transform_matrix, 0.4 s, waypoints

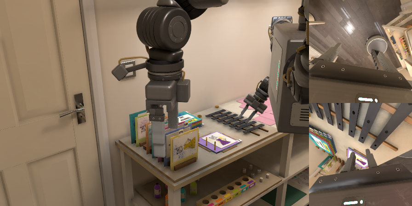R 206 -480 869, 54 22 -81, -84 15 -52, 31. L 384 501 1247, 0 0 -100, 0 -100 0, 110. Base. Camera 258 1029 1521, 25 -90 -35, -97 -25 -4
right matrix: -0.006 -0.841 0.541 0.206 -0.963 0.150 0.223 -0.480 -0.269 -0.520 -0.811 0.869; gripper: 0.031
left matrix: 1.000 0.000 0.000 0.384 0.000 -1.000 0.000 0.501 0.000 0.000 -1.000 1.247; gripper: 0.110
base: 0.000 0.000 0.000

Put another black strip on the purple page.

right matrix: -0.394 -0.878 0.273 0.176 -0.904 0.424 0.060 -0.495 -0.169 -0.223 -0.960 0.853
